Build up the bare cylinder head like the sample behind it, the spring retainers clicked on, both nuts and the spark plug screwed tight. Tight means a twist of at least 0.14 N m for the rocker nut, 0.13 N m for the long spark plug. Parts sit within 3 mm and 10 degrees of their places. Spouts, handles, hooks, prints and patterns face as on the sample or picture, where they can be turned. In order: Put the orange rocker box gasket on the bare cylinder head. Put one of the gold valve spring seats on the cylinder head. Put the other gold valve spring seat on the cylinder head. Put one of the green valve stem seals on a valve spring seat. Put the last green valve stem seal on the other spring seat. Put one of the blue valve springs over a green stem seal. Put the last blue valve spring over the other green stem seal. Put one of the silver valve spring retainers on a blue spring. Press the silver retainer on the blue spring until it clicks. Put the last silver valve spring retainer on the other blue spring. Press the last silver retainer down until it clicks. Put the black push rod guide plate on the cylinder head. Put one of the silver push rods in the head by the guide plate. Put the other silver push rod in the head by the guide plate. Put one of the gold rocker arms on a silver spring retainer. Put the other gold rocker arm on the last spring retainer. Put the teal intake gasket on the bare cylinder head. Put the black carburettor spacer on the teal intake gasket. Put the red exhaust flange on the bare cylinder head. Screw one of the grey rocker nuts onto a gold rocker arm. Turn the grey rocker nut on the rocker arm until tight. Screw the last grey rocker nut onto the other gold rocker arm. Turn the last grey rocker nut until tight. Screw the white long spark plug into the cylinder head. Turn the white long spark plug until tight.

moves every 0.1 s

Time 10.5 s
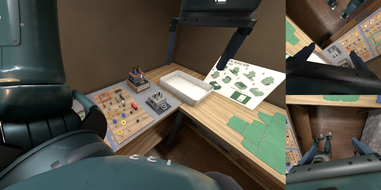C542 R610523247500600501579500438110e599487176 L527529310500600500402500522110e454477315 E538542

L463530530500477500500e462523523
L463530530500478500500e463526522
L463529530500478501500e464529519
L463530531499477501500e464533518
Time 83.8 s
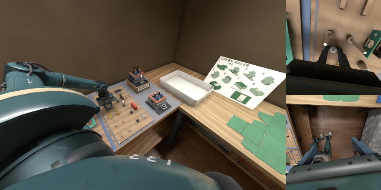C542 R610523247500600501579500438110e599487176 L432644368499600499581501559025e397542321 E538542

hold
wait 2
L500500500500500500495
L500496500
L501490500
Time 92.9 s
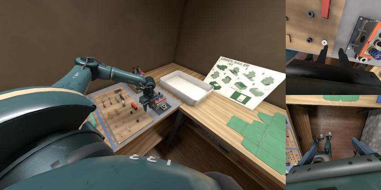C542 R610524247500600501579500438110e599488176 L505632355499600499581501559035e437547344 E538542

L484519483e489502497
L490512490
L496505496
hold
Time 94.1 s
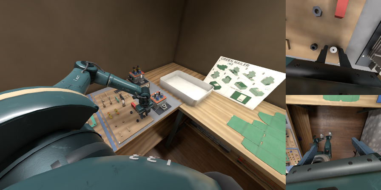C542 R610523247500600501579500438110e599487176 L500644350499600499581501559035e435551343 E538542

L500502500
hold
L500500500500500500484
hold
hold
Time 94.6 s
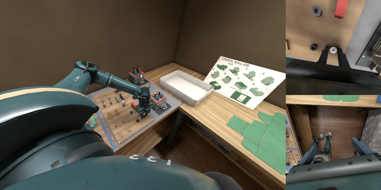C542 R610523247500600501579500438110e599488176 L500644350499600499581501559024e435551343 E538542

hold
hold
L500500500500500500495
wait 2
L500497500
L500492500
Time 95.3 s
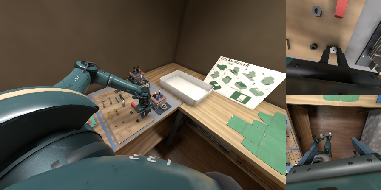C542 R610523247500600501579500438110e599487176 L500643350499600499581501559023e435551343 E538542

L503483504
L509474510
L516468518
L523467526
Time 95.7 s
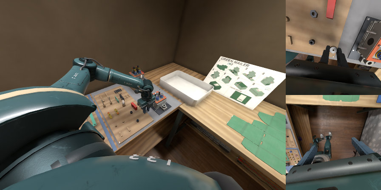C542 R610523247500600501579500438110e599488176 L504632356499600499581501559023e436548344 E538542

L527468530
L528468531e527489506
L527469531e528487505
L527468531
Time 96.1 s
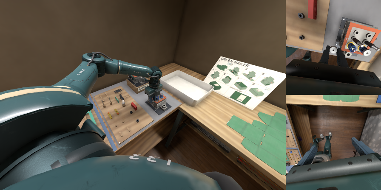C542 R610523247501600501579500438110e599488176 L516619369499600499581501559023e446543346 E538542

L527473530
L525481527501500499500
L518493520
L508504511
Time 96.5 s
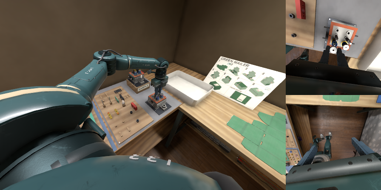C542 R610523247500600501579500438110e599488176 L525613378499600499581501559023e458541346 E538542

L502509504
hold
L500501500
hold
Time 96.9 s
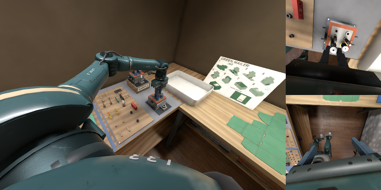C542 R610523247500600501579500438110e599488176 L525615379500600500581500559023e459543346 E538542

hold
L500502500
L500505500
L500508500
L500509500
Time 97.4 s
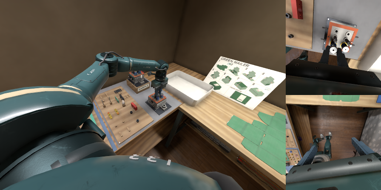C542 R610523247500600501579500438110e599488176 L525616379500600500581500559023e460543346 E538542

L500509500
L500509500
L500508500
L500506500
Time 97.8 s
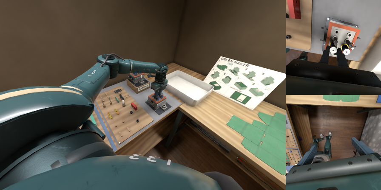C542 R610523247500600501579500438110e599488176 L525620379500600500581500559023e460545346 E538542

L500503500
hold
hold
L500501500500500500504
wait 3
L500502500
L500504500
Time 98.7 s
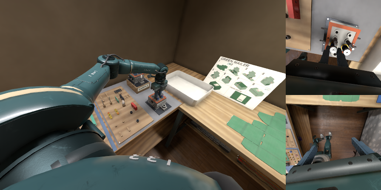C542 R610523247500600501579500438110e599488176 L525621379500600500581500559023e460545346 E538542

L500504500500487500500
L500504500499464500500
L500504500499472500500
L500503500500512501500
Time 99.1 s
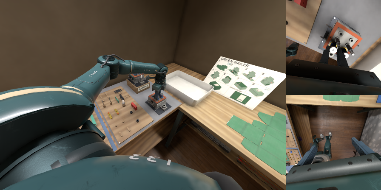C542 R610523247500600501579500438110e599488176 L525621379500600500559500581023e460546346 E538542

L500503500500546501500
L500503500500560500500
L500503500500536500500
L500502500500490500500
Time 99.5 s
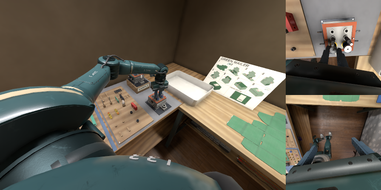C542 R610523247500600501579500438110e599488176 L525621379500600500594501533023e461546346 E538542

L500502500500454500500
L500503500500440500500e501496500
L500503500500465500500
L500502500500511500500
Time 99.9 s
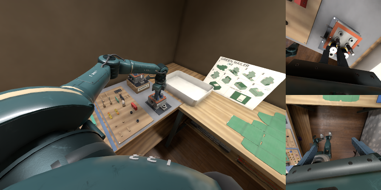C542 R610524247501600501579500438110e599488176 L525622379499600500559500581023e461545346 E538542

L500502500500546500500
L499503500500559500500
L499503500500535500500
L500503500500489500500
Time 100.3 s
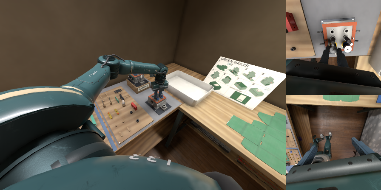C542 R610524247500600501579500438110e599488176 L525622379500600500595500532023e461546346 E538542

L500503500500467500500
L500502500500478500500
L500502500500493500500
hold
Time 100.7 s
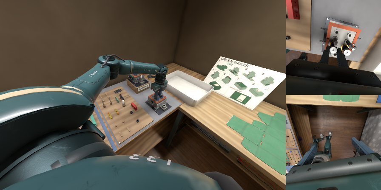C542 R610524247500600501579500438110e599488176 L525622379500600500581500559023e461546346 E538542

hold
L500503500500500500510
L500503500500500500506
L500502500
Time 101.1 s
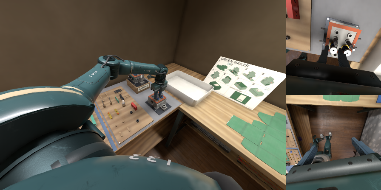C542 R610524247500600501579500438110e599488176 L525622379500600500581500559029e461546346 E538542

hold
hold
hold
L500498500
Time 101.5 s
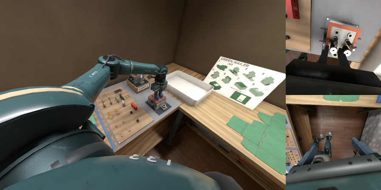C542 R610524247500600501579500438110e599488176 L525622379500600500581500559029e461546346 E538542

L500494500
L500491500
L500490500
L500493500
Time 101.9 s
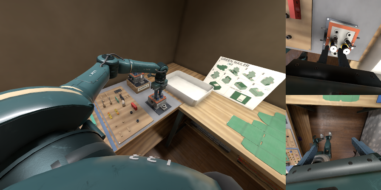C542 R610524247500600501579500438110e599488176 L525619379500600500581500559029e460545346 E538542

L500496500
hold
hold
L500500500500500500481
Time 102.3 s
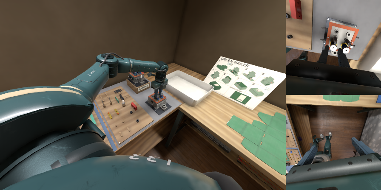C542 R610524247500600501579500438110e599488176 L525618379500600500581500559029e460544346 E538542

hold
hold
hold
hold
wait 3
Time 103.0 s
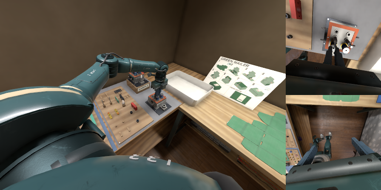C542 R610524247500600501579500438110e599488176 L525618379500600500581500559009e460544346 E538542

L500502500
L500504500
L500506500
L500507500
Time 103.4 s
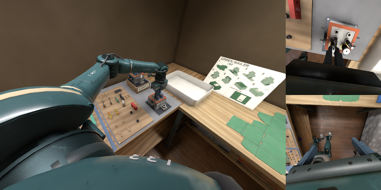C542 R610524247500600501579500438110e599488176 L525620379500600500581500559009e460545346 E538542

L500509500
L500511500
L500514500
L500517500499500501500
